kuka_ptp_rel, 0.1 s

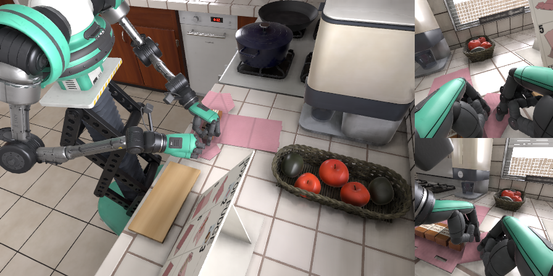R joints -24 23 -3 123 34 -35 22, 401 -152 26, 28 54 -79, 96 -12 25, 0, tips 21 44 80, 18 45 124, 6 44 74, -10 40 66, -22 39 60. L joints 20 10 -54 97 1 -54 59, 433 -130 15, 6 -44 -90, -98 14 -14, 0, tips 21 -44 80, 18 -48 124, 6 -44 75, -10 -40 66, -23 -39 60. Torso joints 389. Base. Camera 585 -765 723, -16 67 -72, 99 15 -8

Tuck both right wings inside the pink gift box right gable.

R: PTP_REL {A1 0.12, A2 -0.01, A3 -0.14, A4 -0.36, A5 0.04, A6 0.25, A7 -0.12}
L: PTP_REL {A1 -0.03, A2 0.03, A3 0.00, A4 0.06, A5 -0.01, A6 -0.01, A7 0.01}
